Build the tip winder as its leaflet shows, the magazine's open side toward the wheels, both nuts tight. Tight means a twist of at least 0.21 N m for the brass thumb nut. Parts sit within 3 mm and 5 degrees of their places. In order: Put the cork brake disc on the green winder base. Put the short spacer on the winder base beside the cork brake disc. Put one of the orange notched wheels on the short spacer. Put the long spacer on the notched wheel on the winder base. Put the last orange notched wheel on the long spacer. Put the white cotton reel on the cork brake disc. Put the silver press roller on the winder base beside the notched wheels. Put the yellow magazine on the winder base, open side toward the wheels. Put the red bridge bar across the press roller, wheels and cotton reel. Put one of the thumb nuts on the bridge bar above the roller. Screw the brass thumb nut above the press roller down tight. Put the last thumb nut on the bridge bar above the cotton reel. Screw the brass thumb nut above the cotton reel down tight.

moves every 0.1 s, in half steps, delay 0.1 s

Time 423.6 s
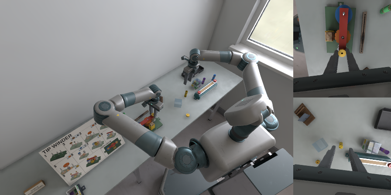C551 R579734481500600500578500563048e662666459 L507751411500600500425500566026e444663358

hold
hold
L501498498500500500512
hold
hold
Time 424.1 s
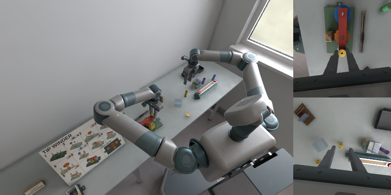C551 R579734481500600500578500563048e662666459 L507751412500600500425500567034e444663358

hold
L501498498500476500500
L501498498500432500500e504494505
L501498498500388500500
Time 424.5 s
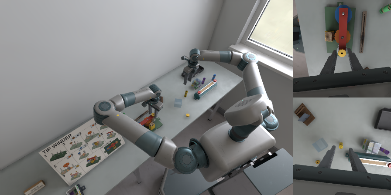C551 R579734481500600500578500563048e662666459 L507751412500600500422500563038e444663358

L501498498500360500500e506490506
L501500498500348500500
L501500498500346500500e506492506
L501498498500344500500
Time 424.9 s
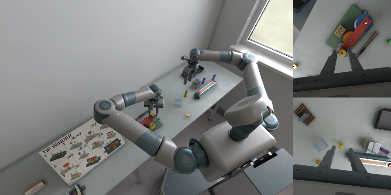C551 R579734481500600500578500563048e662666459 L507751412500600500400500498038e444662358

L501498498500344500500e503488502
L501498498500342500500
L501498498500342500500
L502498497500342500500e506492506
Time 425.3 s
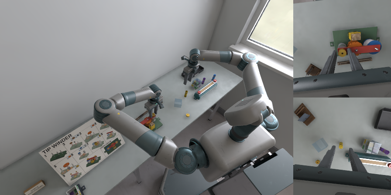C551 R579734481500600500578500563048e662666459 L507751412500600500433500426038e445660358

L501498498500342500500
L501498498500344500500e503488502
L501498498500344500500
L501498498500344500500
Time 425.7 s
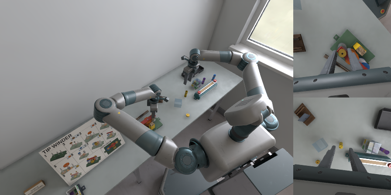C551 R579734481500600500578500563048e662666459 L507751412500600500509500400038e445659359

L501498498500342500500e505488503
L501498498500342500500
L501498498500342500500
L499498497500342500500e507488504
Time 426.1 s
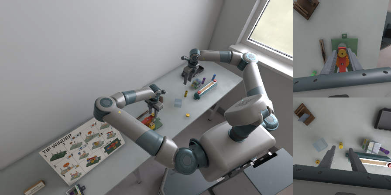C551 R579734481500600500578500563048e662666459 L507751412500600500579499438038e446657359

L499498497499342502500
L501498498499342502500
L501498498499344502500e505484503
L501500498502344501500
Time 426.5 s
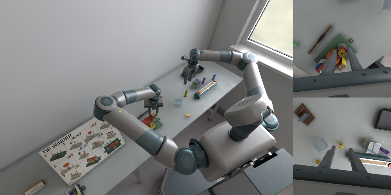C551 R579734481500600500578500563048e662666459 L507751412500600499599500516038e447655359

L501498498502344501500
L501498498502342501500e507486504
L501498498500342500500
L502498497500342500500
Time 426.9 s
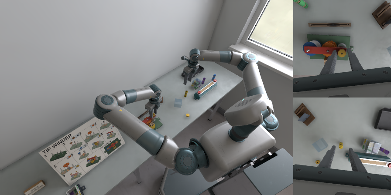C551 R579734481500600500578500563048e662666459 L507751412500600500556500583038e447653359

L501498498500342500500e510484506
L501498498500368500500
L501498498500412500500
L501498498500454500500
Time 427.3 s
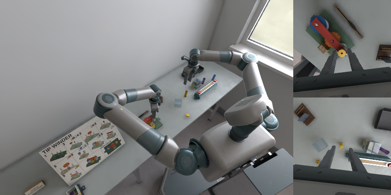C551 R579734481500600500578500563048e662666459 L507751412500600500482500598038e448650359

L501498498
L501498498500494500480
hold
hold
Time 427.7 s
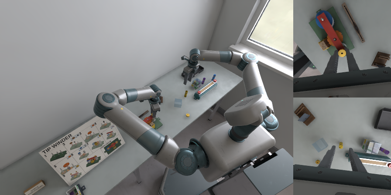C551 R579734481500600500578500563048e662666459 L507751411500600500469500595026e449650359

hold
L501498498500524500500
L501498498500568500500
L501498498500612500500e496514502
L501498498500638500500
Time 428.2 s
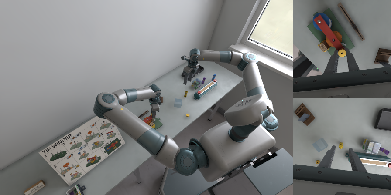C551 R579734481500600500578500563048e662666459 L507751411500600500485500599026e448650359

L501498498500650500500
L501498498500654500500e495518502
L500498500500656500500
L500498500500658500500e498514503
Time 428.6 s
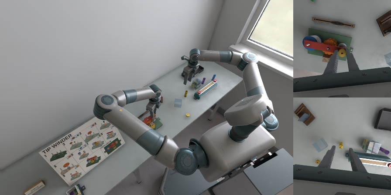C551 R579734481500600500578500563048e662666459 L507751411500600500559500581026e447653359

L500498500500658500500
L500498500500658500500
L500498500500658500500e498514503
L502498501500658500500
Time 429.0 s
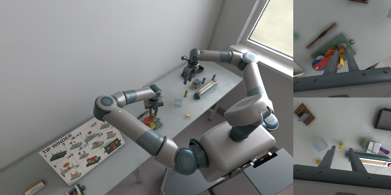C551 R579734481500600500578500563048e662666459 L507751411500600500599500512026e447655359

L502498501500658500500
L502498501500658500500e498514503
L503498499500656500500
L503498499500656500500e497508501
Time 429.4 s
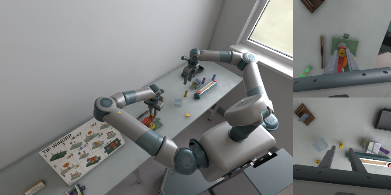C551 R579734481500600500578500563048e662666459 L507751411500600500576500435026e446657359

L503498499500656500500
L503498499500658500500
L503498499500658500500e500514504
L503498499500658500500
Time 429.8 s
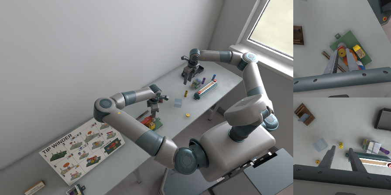C551 R579734481500600500578500563048e662666459 L507751411500600500505500400026e445659359

L503498499498658499500e500510504
L503498499498658499500
L503498499500658500500e499508502
L503498499500658500500
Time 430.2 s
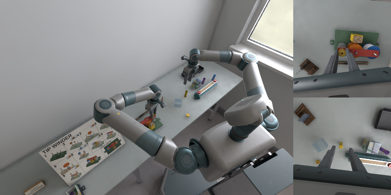C551 R579734481500600500578500563048e662666459 L507751411500600500430500428026e445660358

L503498499500658500500
L501498498500658500500e499512502
L501498498500658500500
L501498498500658500500
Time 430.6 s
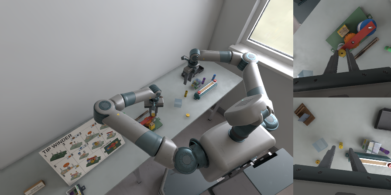C551 R579734481500600500578500563048e662666459 L507751412500600500400500503026e444662358

L501498498500632500500e501508503
L501498498500588500500
L501498498500546500500
hold
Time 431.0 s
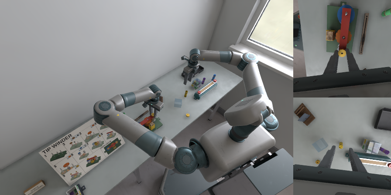C551 R579734481500600500578500563048e662666459 L507751411500600500422500563026e444663358

hold
hold
hold
L501498498500500500512
hold
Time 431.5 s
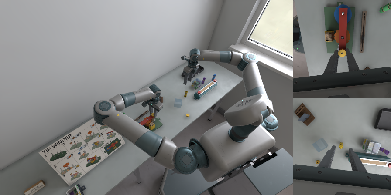C551 R579734481500600500578500563048e662666459 L507751411500600500425500566026e444663358

hold
hold
L501498498500476500500
L501500498500432500500
L501500498500388500500e502496504
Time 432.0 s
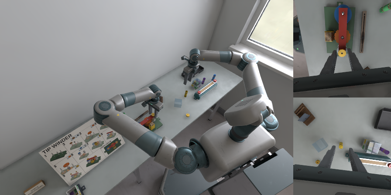C551 R579734481500600500578500563048e662666459 L507751412500600500424500565038e444663358

L501500498500360500500
L501498498500350500500
L501498498500346500500e504492505
L501498498500344500500
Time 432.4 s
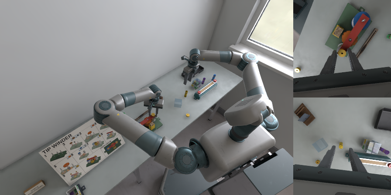C551 R579734481500600500578500563048e662666459 L507752412500600500400500508038e444662358

L501498498500342500500
L501498498500342500500e506492506
L501498498500342500500
L501498498500342500500e505484503
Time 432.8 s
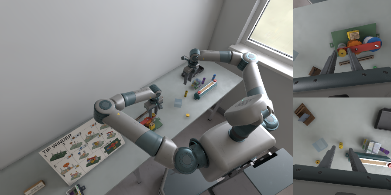C551 R579734481500600500578500563048e662666459 L507751412500600500426500433038e445661359

L502498497500342500500
L501498498500344500500
L501498498500344500500e503490502
L501498498500344500500
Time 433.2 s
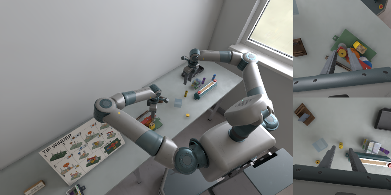C551 R579734481500600500578500563048e662666459 L507751411500600500499500400038e445659359

L501498498500342500500
L501498498500342500500e505490503
L501498498500342500500
L501498498500342500500
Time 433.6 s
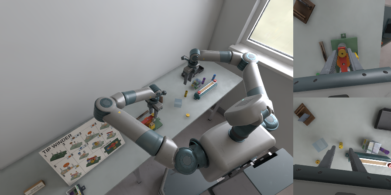C551 R579734481500600500578500563048e662666459 L507751412500600500572499431038e446658359

L501498498500342500500e507488504
L501498498499342502500
L501498498499342502500
L501498498499344502500e508486507
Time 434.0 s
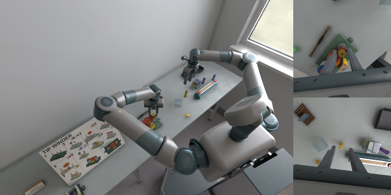C551 R579734481500600500578500563048e662666459 L507751412501600500600499506038e446655359

L501498498502344501500
L501498498502344501500
L501498498502342501500e507486504
L499498497500342500500
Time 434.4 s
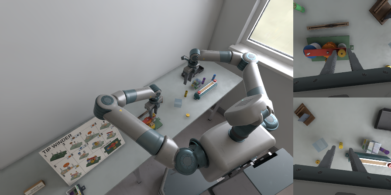C551 R579734481500600500578500563048e662666459 L507751412500600500564500577038e447653359

L499498497500342500500e510482506
L501498498500368500500
L501498498500410500500
hold
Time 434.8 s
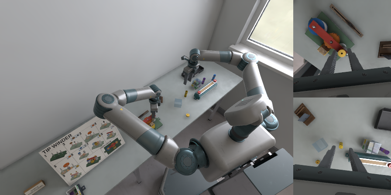C551 R579734481500600500578500563048e662666459 L507751412500600500488500599038e448651359

hold
L501498498500494500462
hold
hold
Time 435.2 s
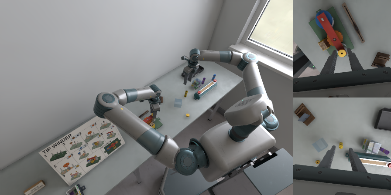C551 R579734481500600500578500563048e662666459 L507751412500600500468500595038e448650359

hold
hold
hold
L501498498500524500500
